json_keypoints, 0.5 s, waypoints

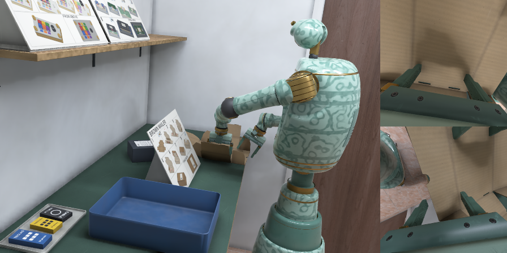R 329 -195 839, 42 7 -91, 90 12 42, 80. L 434 -51 835, 0 0 -100, -99 -13 0, 104. Base. Camera -123 1699 1499, 37 -89 -27, -91 -41 8
{"right": {"points": [279.0, -203.4, 947.6, 284.4, -201.3, 817.8, 374.0, -189.1, 860.1]}, "left": {"points": [434.2, -51.2, 954.9, 372.6, -59.1, 834.9, 495.8, -43.0, 834.9]}, "base": [0.0, 0.0, 0.000]}

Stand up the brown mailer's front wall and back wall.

{"right": {"points": [290.3, -203.0, 964.3, 301.3, -199.5, 834.9, 388.9, -187.9, 881.0]}, "left": {"points": [433.6, -51.1, 948.6, 371.8, -59.0, 828.7, 495.2, -42.7, 828.5]}, "base": [0.0, -0.1, 0.000]}
